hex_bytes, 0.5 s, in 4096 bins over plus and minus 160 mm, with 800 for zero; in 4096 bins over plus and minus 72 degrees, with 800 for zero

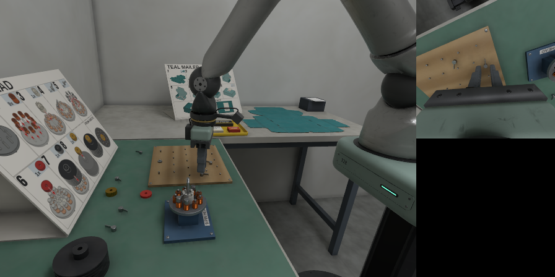R -5 293 568, 0 100 -1, -11 -1 -99, 20. Base. Camera 1133, 1 35 94, 100 -4 0

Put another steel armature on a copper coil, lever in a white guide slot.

8038038A6800800800D0D800800800
